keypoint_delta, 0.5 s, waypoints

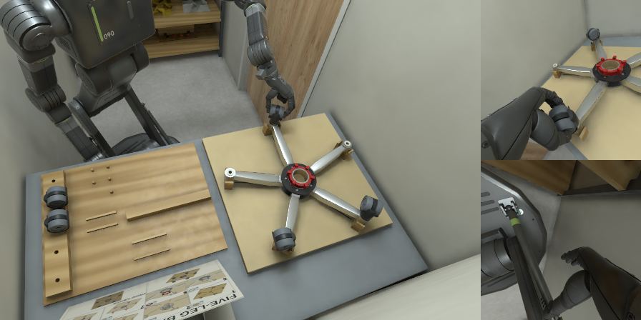R -532 1288 764, -16 54 83, -42 72 -55, 96, tips 15 -12 123, 21 106 124, 4 106 125, -12 107 122, -28 104 102. L 226 826 753, -5 96 -26, -98 0 19, 43, tips 13 -17 124, 24 -75 125, 6 -75 125, -10 -43 56, -22 -42 51. Base. Camera 1776, 9 84 54, 99 -11 0

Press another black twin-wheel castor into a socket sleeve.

R499500500502499500503500502t500500500i500500500m500500500r500500500l500500500 L500497498496500501505499499t500502500i500498500m500498500r500500500l500500500 B500500500
